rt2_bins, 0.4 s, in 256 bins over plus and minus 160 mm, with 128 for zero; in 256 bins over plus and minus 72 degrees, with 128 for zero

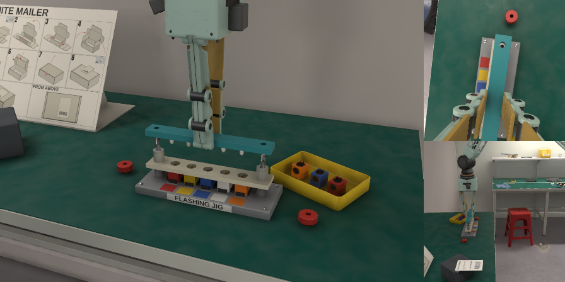R 737 -399 122, 0 0 -100, 100 0 0, 26. Camera 109 -652 416, 84 33 -42, 36 -93 -1

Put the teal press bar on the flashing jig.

0 128 128 122 128 128 128 223
